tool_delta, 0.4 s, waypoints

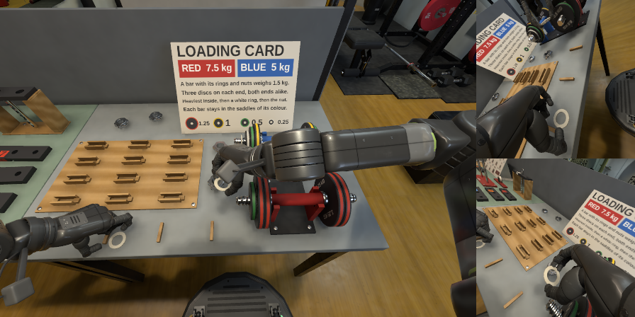R -32 396 238, -29 95 -12, -48 -3 88, 34, tips 16 21 124, 24 70 125, 6 69 125, -10 42 57, -22 41 52. L -309 502 140, 1 100 0, -71 0 -70, 31, tips 16 -15 107, 16 -78 108, 7 -43 75, -10 -40 66, -21 -39 60. Base. Head -2 47. Camera 1323, 0 79 62, 100 0 0

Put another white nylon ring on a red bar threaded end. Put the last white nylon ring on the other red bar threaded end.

R499500500500500500485t501508499i500496499m500497499r500499501l501499501 L499500521501501499501t500500500i500500500m500500500r500500500l500500500 B500500500
